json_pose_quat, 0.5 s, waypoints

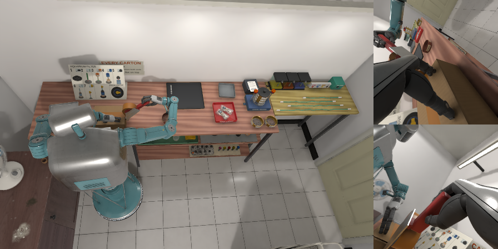R 401 -345 260, 6 89 -44, 15 43 89, 19, tips 14 25 125, 21 58 124, 5 60 123. L 363 -91 116, 33 -4 -94, 5 100 -2, 96, tips 14 10 124, 19 -101 126, 4 -102 125. Base. Camera -605 -333 1734, 46 -17 -87, -19 -98 10
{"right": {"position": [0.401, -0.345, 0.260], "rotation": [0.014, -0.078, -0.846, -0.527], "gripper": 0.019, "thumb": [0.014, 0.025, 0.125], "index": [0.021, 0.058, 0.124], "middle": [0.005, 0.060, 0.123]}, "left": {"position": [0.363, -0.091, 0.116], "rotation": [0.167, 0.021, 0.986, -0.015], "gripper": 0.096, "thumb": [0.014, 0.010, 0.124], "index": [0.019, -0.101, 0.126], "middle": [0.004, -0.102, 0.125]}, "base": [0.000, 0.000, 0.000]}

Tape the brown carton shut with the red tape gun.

{"right": {"position": [0.402, -0.342, 0.253], "rotation": [0.014, -0.076, -0.837, -0.542], "gripper": 0.004, "thumb": [0.022, 0.059, 0.113], "index": [0.021, 0.046, 0.120], "middle": [0.005, 0.054, 0.120]}, "left": {"position": [0.364, -0.089, 0.107], "rotation": [0.165, 0.019, 0.986, -0.005], "gripper": 0.081, "thumb": [0.015, 0.005, 0.125], "index": [0.021, -0.100, 0.125], "middle": [0.004, -0.101, 0.125]}}
